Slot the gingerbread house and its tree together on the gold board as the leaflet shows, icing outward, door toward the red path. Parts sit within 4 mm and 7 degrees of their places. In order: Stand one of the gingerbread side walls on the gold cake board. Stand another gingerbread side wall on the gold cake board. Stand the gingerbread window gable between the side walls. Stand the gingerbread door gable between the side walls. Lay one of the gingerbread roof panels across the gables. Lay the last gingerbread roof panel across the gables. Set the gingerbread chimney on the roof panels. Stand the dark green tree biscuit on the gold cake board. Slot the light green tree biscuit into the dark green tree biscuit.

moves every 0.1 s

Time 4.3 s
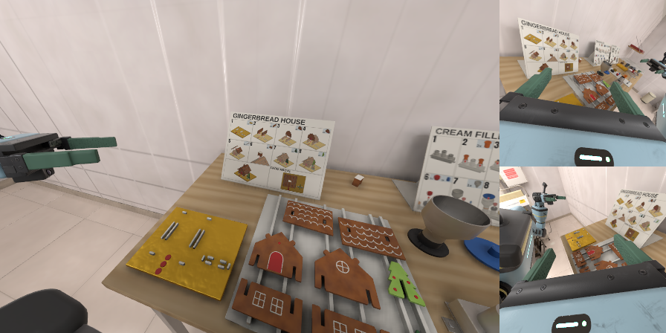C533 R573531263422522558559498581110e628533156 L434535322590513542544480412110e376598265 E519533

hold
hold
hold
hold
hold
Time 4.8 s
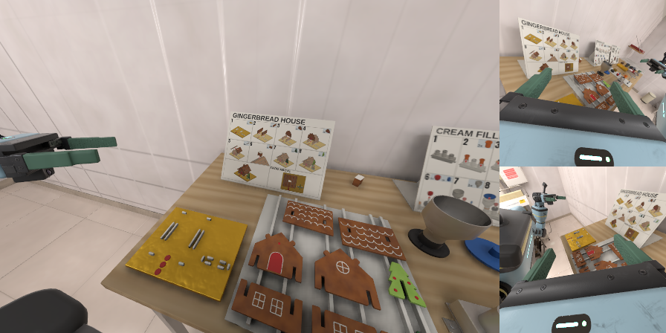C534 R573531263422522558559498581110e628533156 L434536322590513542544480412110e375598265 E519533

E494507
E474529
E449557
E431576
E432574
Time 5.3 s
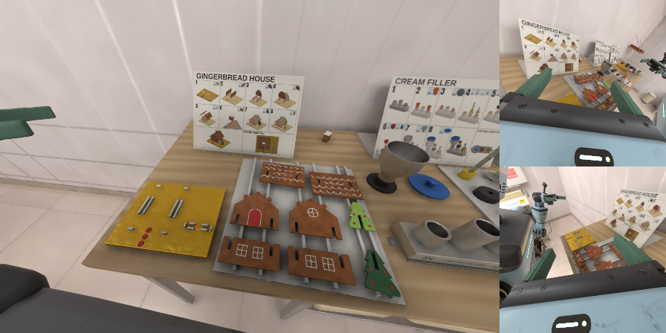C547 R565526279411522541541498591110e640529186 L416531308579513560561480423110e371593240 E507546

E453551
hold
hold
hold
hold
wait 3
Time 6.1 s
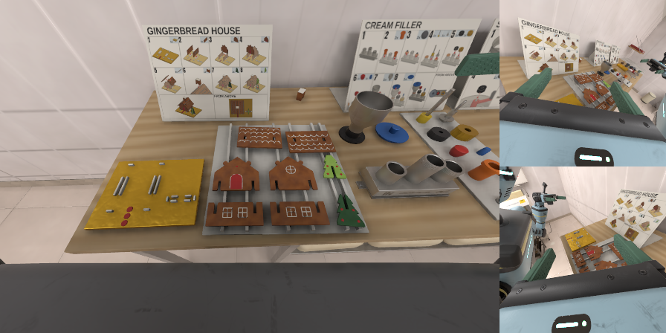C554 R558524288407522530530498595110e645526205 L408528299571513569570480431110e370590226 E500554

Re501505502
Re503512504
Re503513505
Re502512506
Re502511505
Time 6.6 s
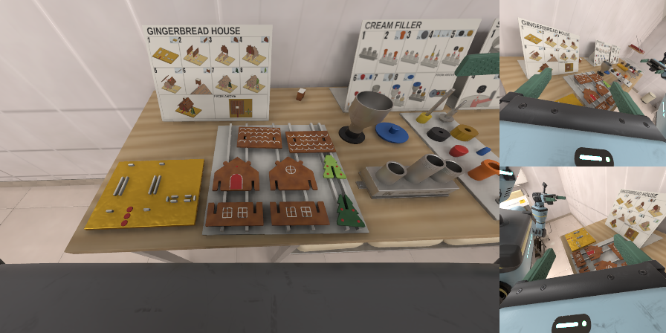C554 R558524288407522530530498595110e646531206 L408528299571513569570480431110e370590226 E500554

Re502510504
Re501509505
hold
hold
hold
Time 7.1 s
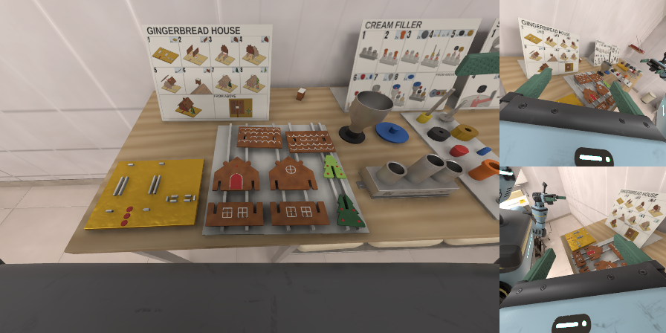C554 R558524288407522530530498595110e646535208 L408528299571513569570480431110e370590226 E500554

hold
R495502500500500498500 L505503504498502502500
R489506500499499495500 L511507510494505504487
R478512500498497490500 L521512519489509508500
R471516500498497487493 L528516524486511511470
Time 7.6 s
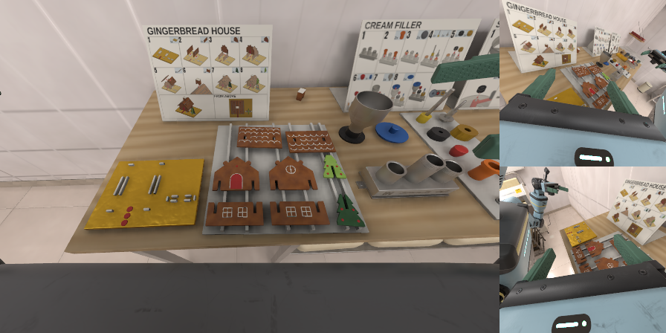C554 R551527288409532526527497596108e647535215 L414532305576527559565478427090e366583228 E500554

R476514501498498489500 L524515520488509509500
R485510500499499493500 L515510513492506506500
R489508499499499494500 L511506509494505504500
R490507499500499495500 L511505508495504504500
R490506501500499495500 L510506509495504504500e491467500
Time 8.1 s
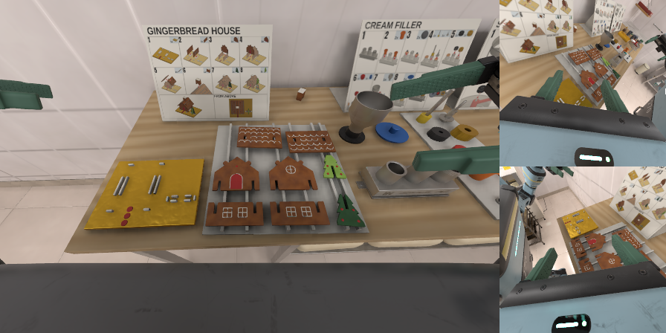C554 R544533288414544524524495597103e647539230 L423537311578542546559474424072e359565231 E500554

R489507501499499495500 L511507509495505504500e491462499
R489507500499499495495 L511506509494505504474e493460503
R490508499499499495500 L508506508495503503500
R491507500499499496500 L506504507496502503500
R492507500499499496500e496498513 L507505506496503503500e504502520
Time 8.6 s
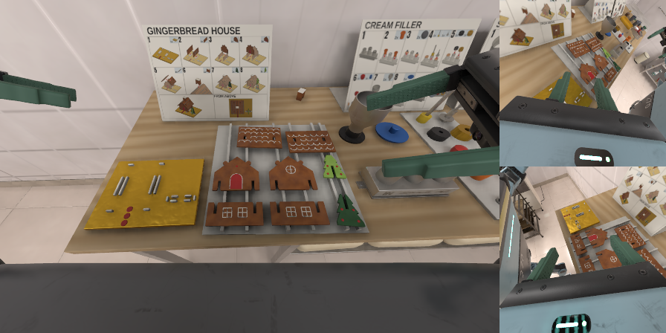C554 R539536288417552521522495597098e644541241 L427540315578551537556471422046e356550234 E500554

R493506500500499496500 L507504507496503503500
R493506500500499496500 L508504507496503503500
R492507500499499497500 L508504507496503503500
R492506500499499497500 L508504506497503503500
R493506500500500496500 L507504506497503503500
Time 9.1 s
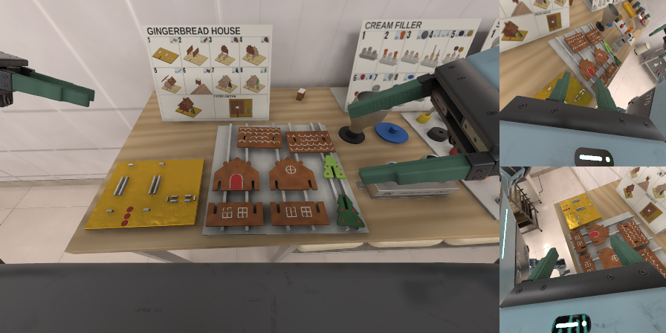C554 R534540288421558519520495598098e642540248 L431542319577558528553468421046e360555247 E500554

R493506500500500496500 L507504506496503503500
R492506500499499497500 L507504506496503503500
R489509500499498495495 L510506509495504504490
R478521500498497489500 L520512518489509508500
R467533500497497484495 L529517527483513512500
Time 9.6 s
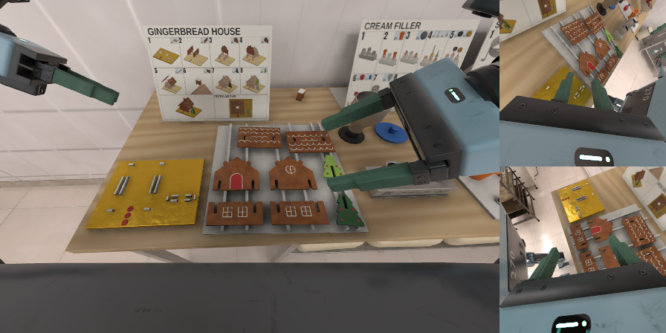C554 R526548288429569515515495599088e636540261 L439547326572568510547461421036e368557263 E500554

R462540502497496482500 L529516527484513513500
R462543501497496481500 L522511519488510510500e533487539
R461545499497496481500 L512506509494505506500
R461547498498496481500e439496544 L503502503498502502500
R462550499498496481500 L500501501
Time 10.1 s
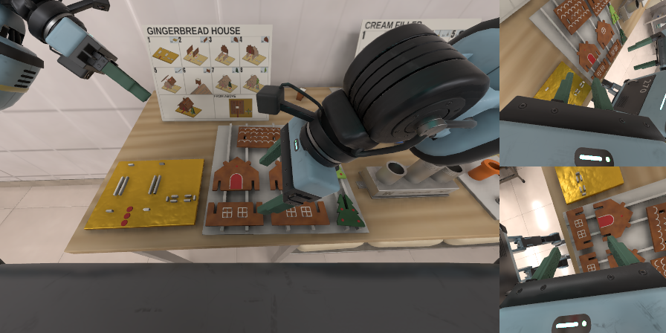C554 R505572288456590506506496600088e608539290 L447551333563577490542454422036e383553282 E500554

R463552500497496481497 L500500500500500500500
R466550500497496482500
R470545500498497485500
R479532500499498490500 L500500500
R488519500499499494500
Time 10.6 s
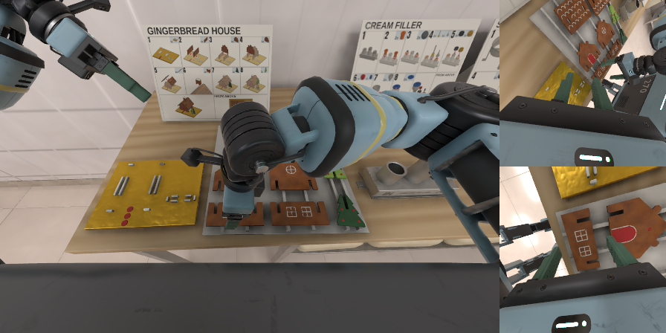C554 R491594288482598500500500600085e578543301 L447551333563577490542455422036e384552282 E500554

R496508500
hold
hold
hold
R501508499500499500500
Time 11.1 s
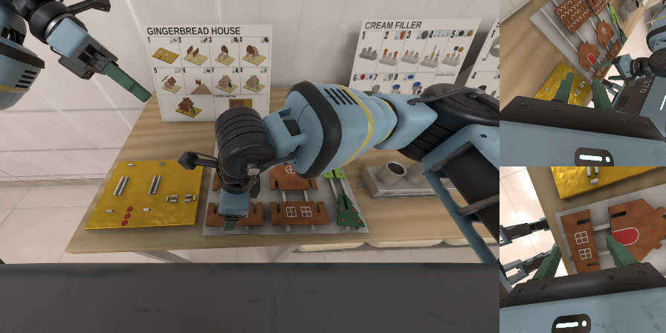C554 R490595288483598500499500600085e575544302 L447551333563577490542455422036e383553282 E500554

R503517498
R503521498500499500500
R502520498
R501516499e501507499
R500510500e501502500
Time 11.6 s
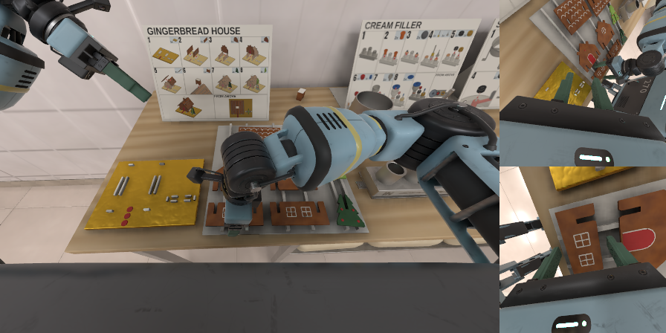C554 R491605287483599500498500600085e576549301 L447551333563577490542455422036e383553282 E500554

R500505500
hold
R500500500
R500500500500500500486
hold
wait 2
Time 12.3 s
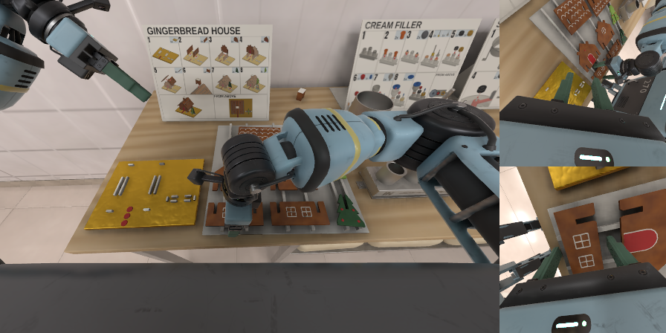C554 R491606287483599500498500600081e576549301 L447551333563577490542455422036e383552282 E500554

hold
hold
R500500500500500500460
R500500500500500500460
R500500500500500500460
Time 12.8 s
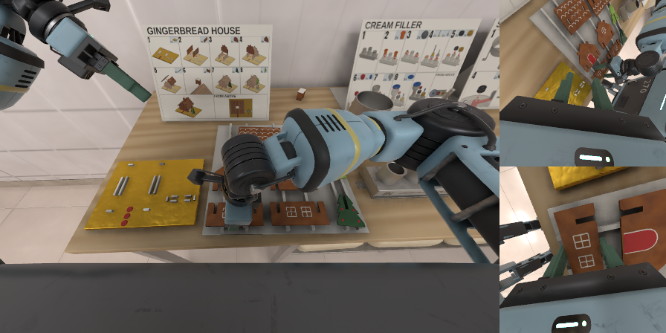C554 R491606287483599500498500600059e576549301 L447551333563577490542455422036e383552282 E500554

R500500500500500500490
R500500500500500500490
R500500500500500500490
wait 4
R500494500 L505502501497502502500e504492505
R500488501 L513505502493505505500e512485512
R499479503502498501500 L526510503488510509500e527476524
R497474507505495501500 L536514504484513513500e541472530
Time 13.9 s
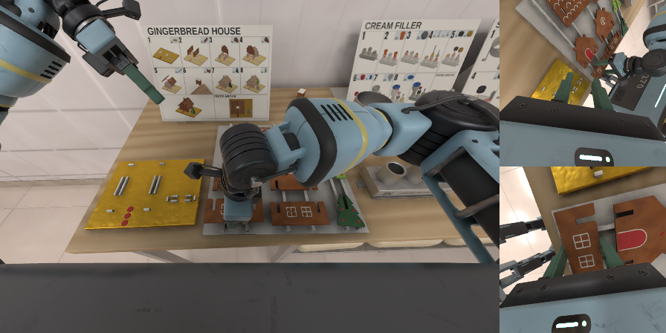C554 R490599288482598501496498600059e576546301 L454554334554580473539448424036e389547287 E500554

R492475515511490500500 L537519502484513513500e545475529
R487479523517485500500 L533520498486511511500e541481522
R482482528522481500500 L521517496491506507500e525490512
R479482532526479501500 L512511496497503503500e510496504
R478483533527477501500 L504507497e501498501
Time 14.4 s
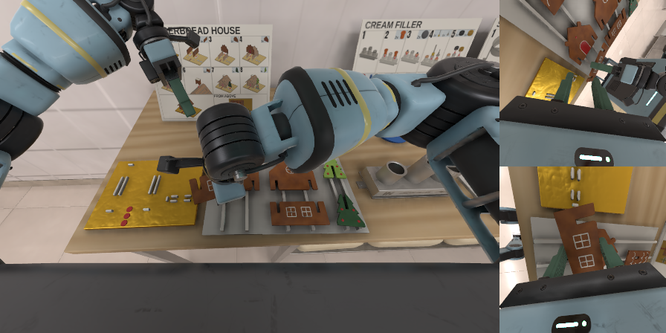C554 R482589302476592531465463586059e571536302 L467562333537580452536440428036e406539297 E500554

R478482534527477500500 L502502498500500500500e499496500
R478482533527477500500 L500501500
R478481532526477501500
R479483529524479501500
R483485525521482501500
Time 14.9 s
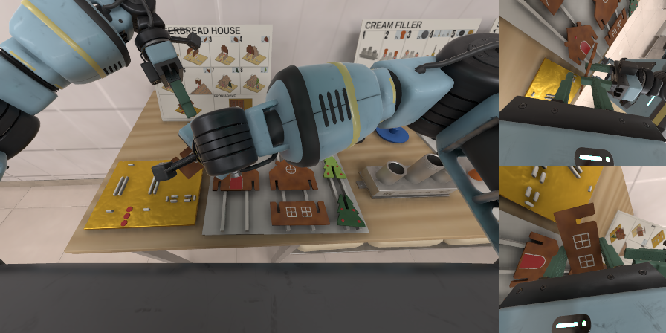C554 R472580318460574555440434545059e569530301 L467562332537580452536440428036e405537296 E500554

R488490516514488501500
R494494509508494501500
R497497504504497500500
R499500501501499500500
hold
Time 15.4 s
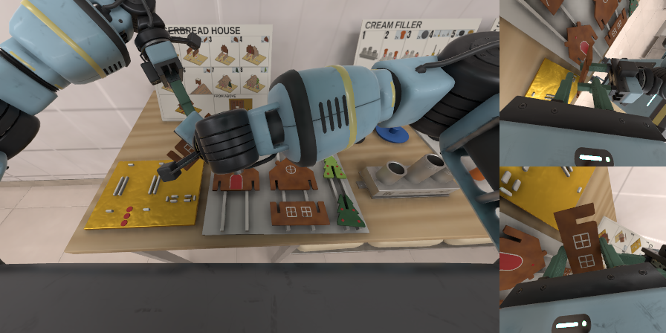C554 R468577323452565559436428527059e570529301 L467563332537580453536440428036e405537296 E500554

hold
L503505494e495497498
L506510488501500500492e490498496
Re500496499 L507515486e490503496
R500499500 L508516488500500500497e494507497
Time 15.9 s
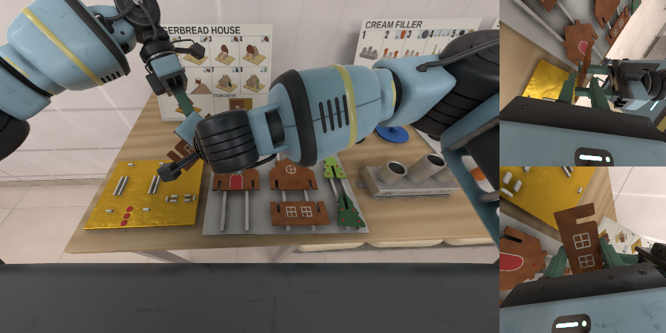C554 R468577322452565559436428527059e569529301 L470567328537580453537441428026e402538295 E500554

L506512492e496506498
L503506496500500500474
hold
L500499500
hold
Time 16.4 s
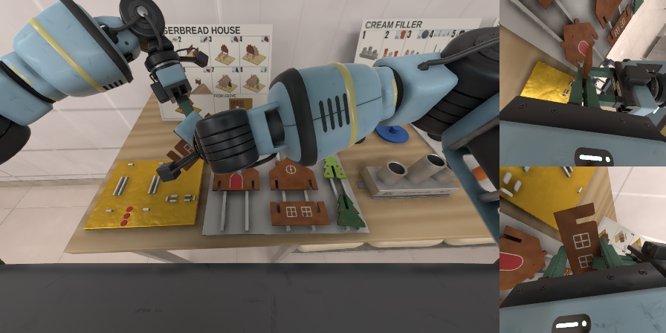C554 R468577322452565559436428527059e569528301 L471570326537580453537441428005e401539294 E500554

R500501500500500500521
hold
R500500500
hold
R501499500
R504495496
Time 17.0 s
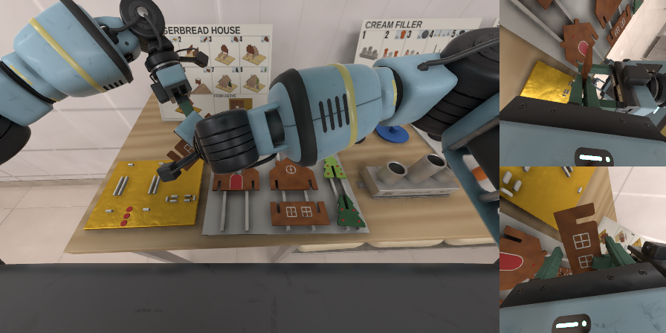C554 R468577322452565559436428527080e570528301 L471570326537580453536441428005e401539294 E500554

R508490490
R515488485498502500500 L499500500500501500500
R523490481495505499500 L497500499501503500500
R531500480489511498500 L490502496504509500500
R539512481484517497500e515497498 L482503492507516500500
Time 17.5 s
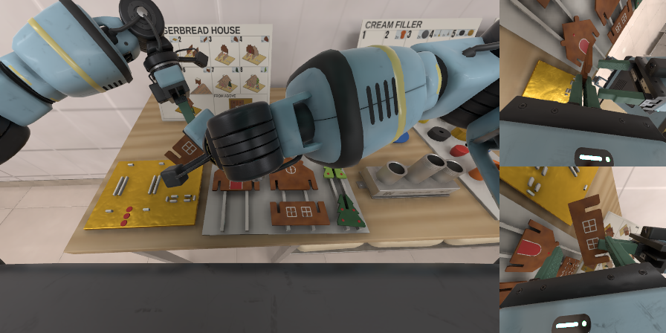C554 R478573314458570558438432538080e576524300 L469570326534581453532443424005e400539294 E500554

R546520479479521496500e518500497 L473505489511523501500
R552523476477524496503 L468506487513529502500e484488490
R555525473476525495500 L465508486514531502500e479481486
R555524473475525495500 L465508487514532502500e478481484
R554524473475526495500 L465510487514532501500
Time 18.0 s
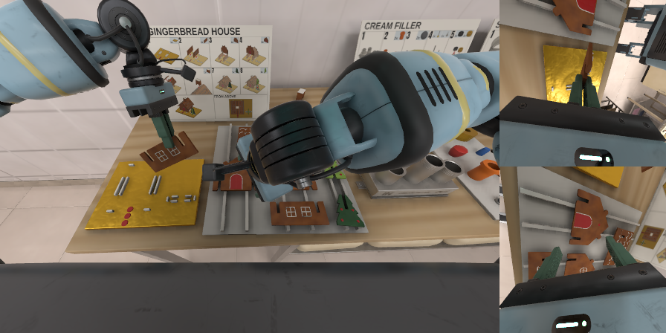C554 R505585302484592536460461583083e589528298 L452575319510592463489464407005e391534288 E500554

R552521473476525495503 L465509488514532501500
R549521473477523495500 L465511488514532502500
R543517476480521496500 L466510488514532502500
R531513483485515497500 L467511488514532502500
R517507490491509498500 L468512489514531501500
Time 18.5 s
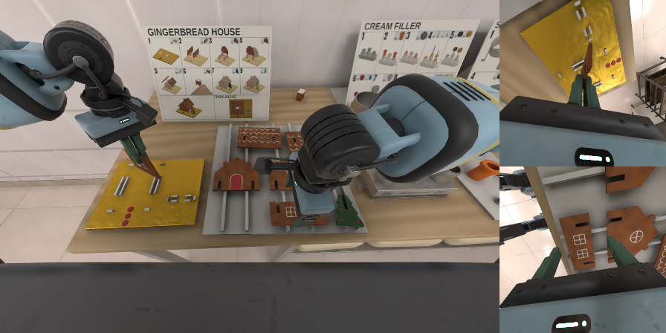C554 R528594289499600504495496600086e605536291 L434580313492599489437487424005e375536275 E500554

R507503496 L468513489514532501500
R502501499498501499500 L468513489514532501500
L469513489514532502500
R500500500500500500500 L471513489514531502500
L474512490513528501500
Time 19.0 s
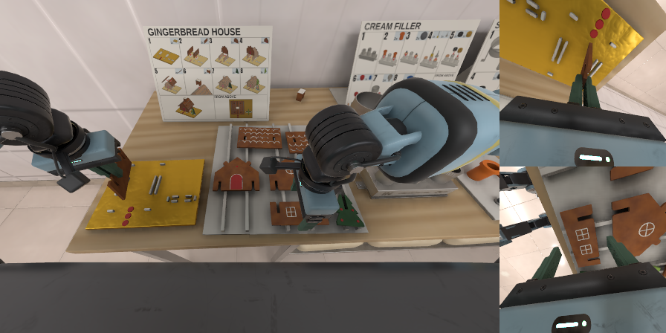C554 R530595288500600499498501600086e607536290 L417588307492597522405499470005e360540250 E500554

L478511491511523501500
L486508494507516501500
L493504497503509500500
hold
L499500500
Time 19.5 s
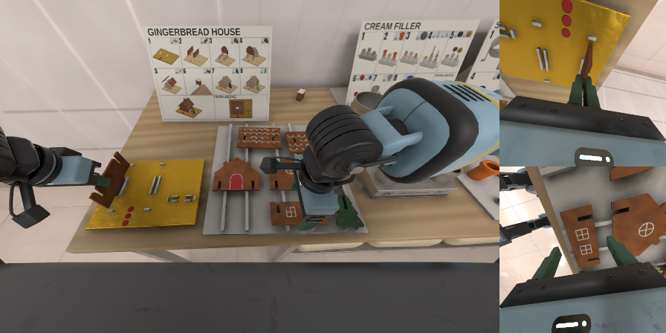C554 R530595288500600499498501600086e607536290 L410591304499594534400500496005e355541233 E500554

L500500500500500500500
hold
R500501500
R500507500 L499502501501500500500
R500514499 L499504501
R500519499 L499506501
R500520500e499508501 L499508500500500499500
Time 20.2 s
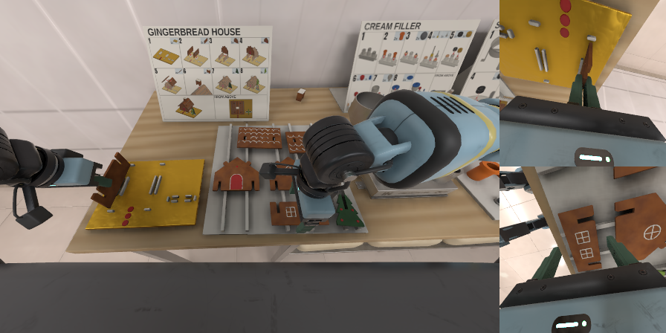C554 R530600288500600499498501600086e607540290 L410593305499594535400500496005e355542232 E500554

R500517500501500500500 L500508500
R500512500 L500506500
R500507500 L500504500
hold
R500501500
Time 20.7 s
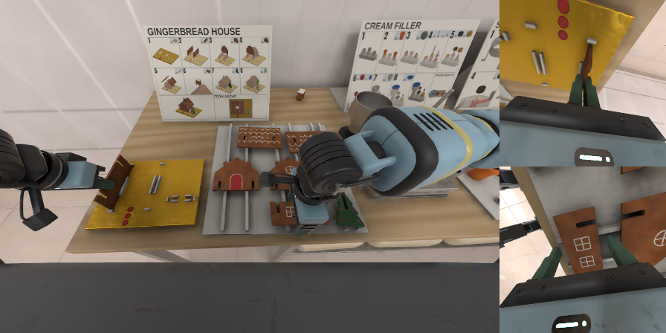C554 R530606288500600500498500600086e607542291 L410595305499594535400501496005e355542232 E500554

R500500500500500500460
R500500500500500500460
R500500500500500500460
R500500500500500500460
R500500500500500500490
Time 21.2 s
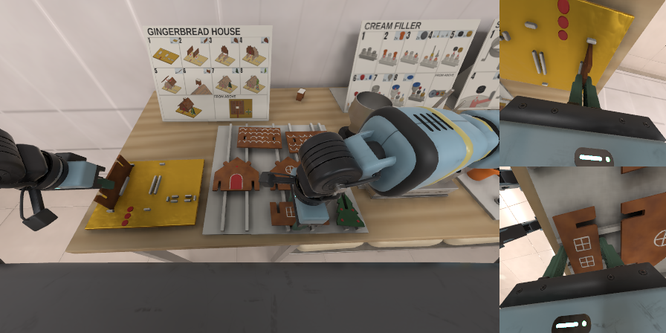C554 R530606288500600500498500600059e607542291 L410595305499594535400501496005e355542232 E500554

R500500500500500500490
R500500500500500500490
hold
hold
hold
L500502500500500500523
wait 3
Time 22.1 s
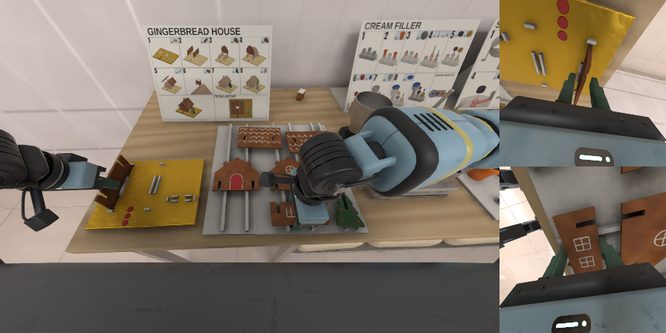C554 R530606287500600500498500600059e607542291 L410595305499594535400501496028e355542232 E500554

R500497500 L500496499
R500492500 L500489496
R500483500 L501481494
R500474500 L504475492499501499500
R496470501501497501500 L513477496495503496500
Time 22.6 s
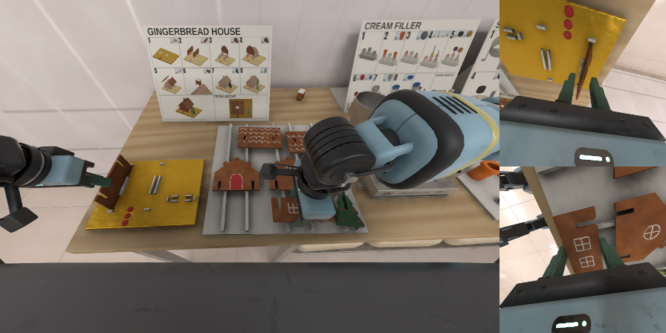C554 R530597288499600501498499600060e607538290 L411587302501594533400502497028e355541230 E500554

R491471504502493503500 L525484505490506492500
R482476509504487506500 L538489513484509488500e510495547
R472482514507479511500 L549490518480512485500e517493559
R465485517510474514500e494499503 L555489520479514483503e524494562
R462486518511472515500 L557489519478514483500e529497561
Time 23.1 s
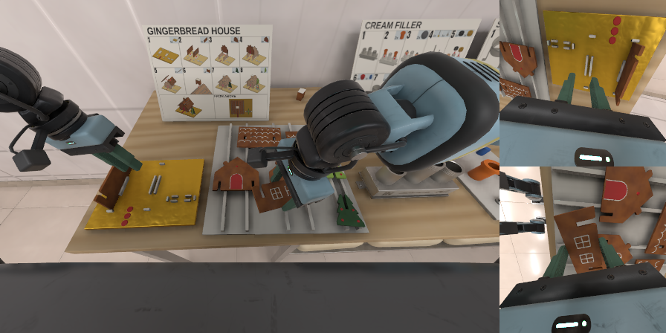C554 R517586294481598510466484593059e605534291 L435580310529596499405529512031e362539255 E500554

R460485518512470516500 L556488519477514482503
R459487517511470516500 L555488519477513482500
R460486517511471515500 L555486520478513482500
R462486516511471515500 L554486520478513482500
R467487513510475514500 L554486519478513482504e558513546
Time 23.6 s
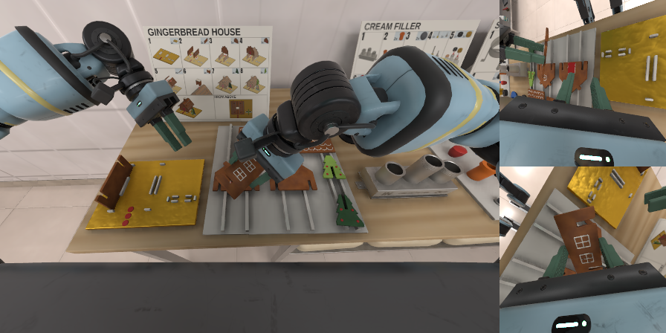C554 R496579303449586509432454557059e600540294 L464573320551571451424564514036e386543285 E500554

R476491510507482510500 L554487517479513483500e563514540
R486494505504489506500 L548491510482511486500e559514531
R494496502502495503500 L540496502486508489500
R498499500 L528501496492505493500
L515503495
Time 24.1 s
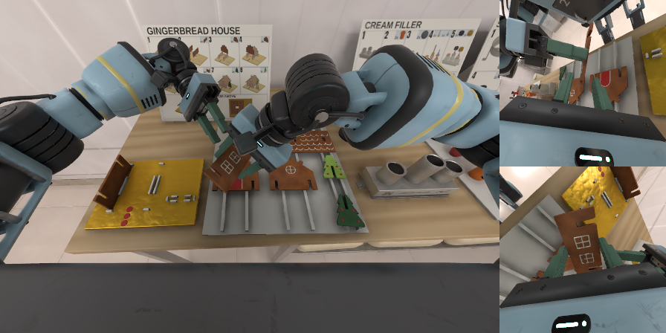C554 R490576305442581506429446545059e598542295 L485570322553545428441580507036e412549298 E500554

L506502496499500499500
hold
L500501500
hold
hold
L503505494499499502500
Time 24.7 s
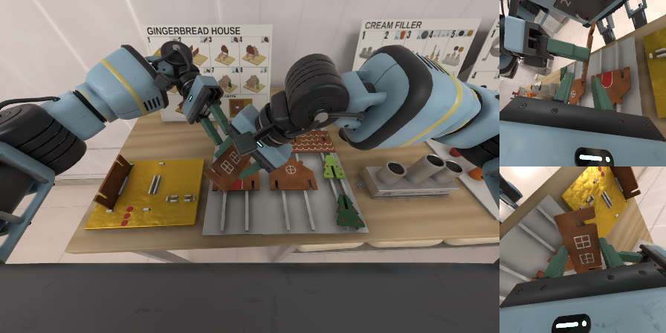C554 R490576305442581506429446545059e598543295 L486570321553544428441581506036e413550299 E500554

L506511487498498503492
L509513483498498503500
L510511484499499501491
L508507489
L504504495500500500474
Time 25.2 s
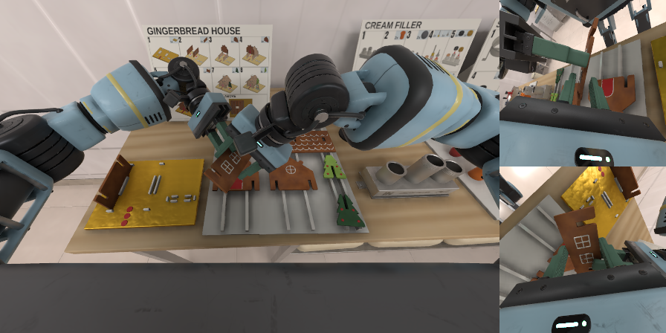C554 R490576305442581506429446545059e598543295 L491576314553544428439579503019e410554297 E500554

L501501499
hold
hold
R500500500500500500521
hold
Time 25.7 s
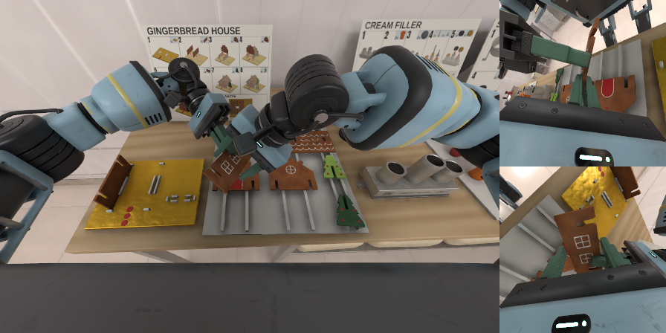C554 R490576305442581506429446545071e598543295 L491576314553544428439579503005e410554297 E500554

hold
hold
R501499500
R505494500
R509488499e509491496
R514483500499503501500e515488493 L499500500500500501500
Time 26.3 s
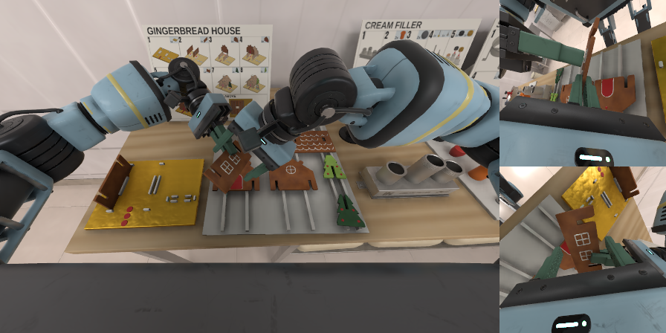C554 R492574305442581506429446545080e600541294 L491576314553544428439579503005e410554297 E500554

R517483501498507501500e515490492 L495500500501499503500
R516492505496514502500e515497492 L483501500503497508500
R513502509494522503500e514500492 L470502501506496513500e476481492
R513509511491528504500 L456505502509494519500e469475488
R515511513490532504500 L446507502511493524500e466473484
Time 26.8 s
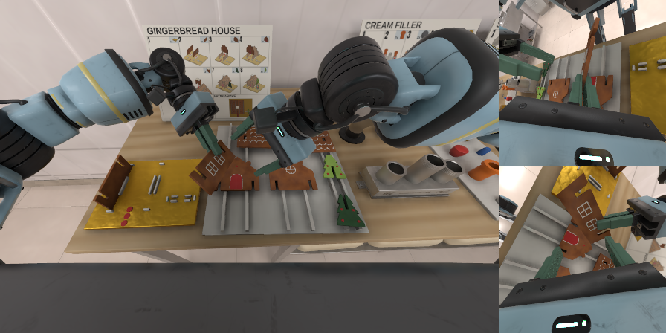C554 R500571308442580517450448569080e608539290 L479577315548560436425565505005e400547294 E500554

R516512513490533504500 L441511502511492527500e467476481
R516511513491533504504 L439512503512493527500e471477481
R517512514491534504500 L438514503512493527500
R517513513490534504507 L439516503512492527500
R517511513490533505500 L446515503511493524500
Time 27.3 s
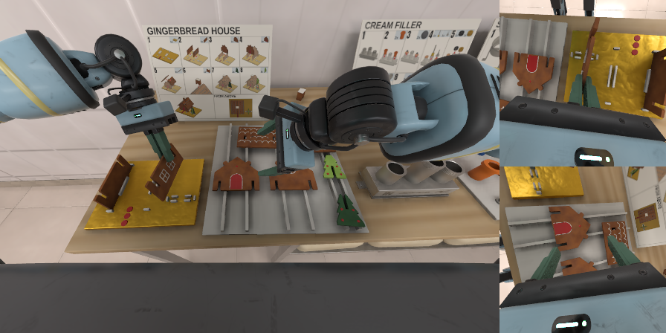C554 R508577314451580535499460592089e611542288 L450583316522587455403526502005e384536283 E500554

R517512513490533505505 L456514502508495519500
R518513512490533504500 L472509501505497512500
R518512512490534504505e495504503 L486504501503498507500
R518512511490534504500e496503503 L495502501e500495499
R518513511490534504505e495504503
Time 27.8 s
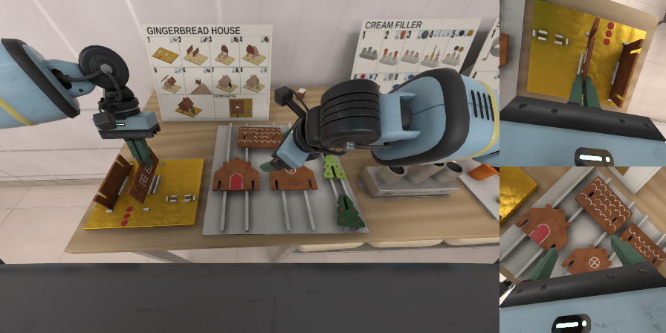C554 R518583321470584544557479579099e610545288 L433588316502594466400500496005e380535279 E500554

R518513511491534504500
R518513510491534504505 L500500500
R517512509490533504500
R517512509490532504500
R515511508492529504500
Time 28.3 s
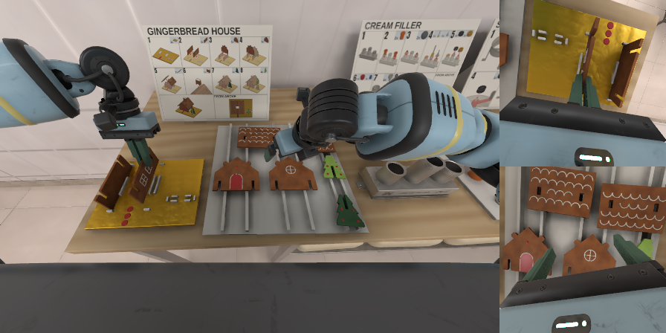C554 R528591327493591540596496527109e607550290 L433589317502594466400500496005e380534279 E500554

R512509506493524503500e497502502
R508505504496515502500
R504502502498507501500
R502501501499503500500
hold
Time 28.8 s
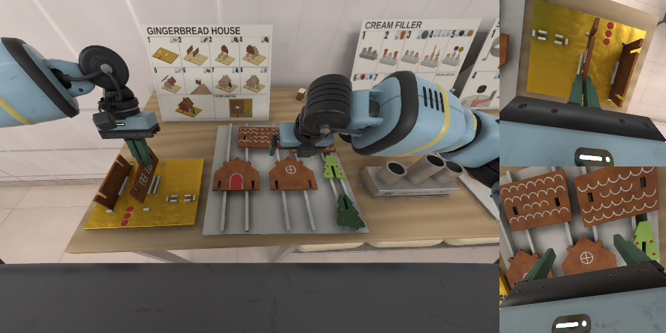C554 R532594329499594534600500502109e607550290 L433588317502594466400501496005e379534279 E500554

hold
hold
R499509499 L501503499
R499518498 L501506499
R499523498 L501508499
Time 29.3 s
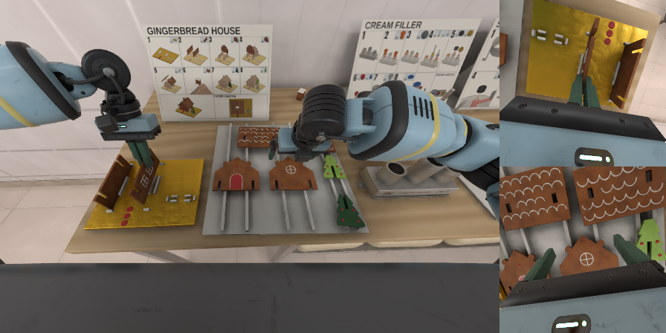C554 R532599328499594534600500502109e606552290 L433590316502594466400501496005e379535279 E500554

R500523499 L501509499500499500500
R500518500 L501510499
R500514500 L500509499
R500508500 L500507500
L500506500
